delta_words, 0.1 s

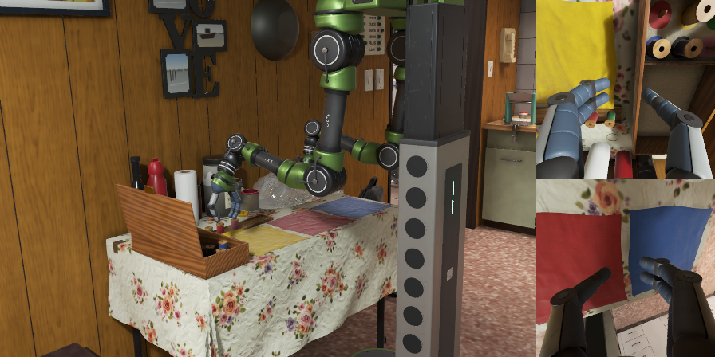R 180 529 2146, 22 95 22, 66 -31 68, 39, tips 0 -29 145, 12 27 147, -12 27 147. L -162 522 1755, 0 100 -1, -75 -1 -66, 44, tips 0 31 145, 12 -30 147, -12 -31 147. Base. Camera 647, -1 22 98, 100 3 0

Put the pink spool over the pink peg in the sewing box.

R right 0 tipaway 0 open 1t500500500i500500500m500500500 L right 4 away 68 cw 4 open 1t500499500i500500500m500500500
